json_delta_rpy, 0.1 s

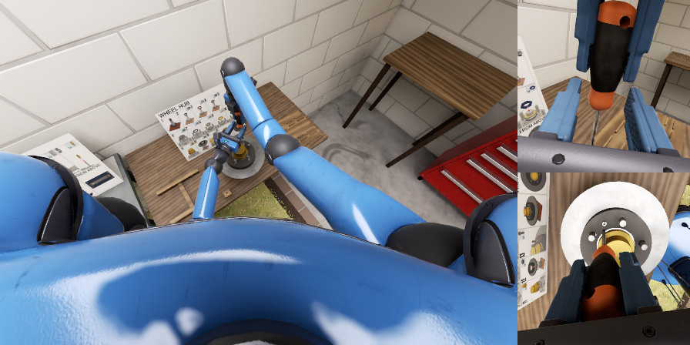R 609 130 312, 0 -1 -100, -49 -87 1, 33. L 588 136 279, 94 -35 -1, -35 -94 0, 46. Base. Camera 91 5 917, 40 3 -92, 8 -100 0

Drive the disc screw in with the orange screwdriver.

{"right": {"position": {"x": 0.3, "y": 0.1, "z": -0.4}, "rotation": {"roll": -0.1, "pitch": 0.1, "yaw": -7.0}, "grip": 0.00}, "left": {"position": {"x": -14.2, "y": 5.2, "z": 0.0}}}
